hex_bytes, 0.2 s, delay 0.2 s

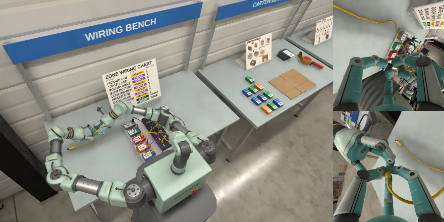R -349 1154 743, -69 61 -40, 51 79 33, 9, tips 0 -12 146, 10 6 146, -11 7 147. L -367 1181 732, 64 66 40, -10 -44 89, 12, tips 0 16 132, 9 -5 130, -14 -7 132. Base. Camera 1332, 7 77 63, 100 -9 0

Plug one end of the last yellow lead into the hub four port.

800800800800800800FFF800800800800800800800800800800800800800800800D0680083D80084B7C680D7CA7DC802800800800
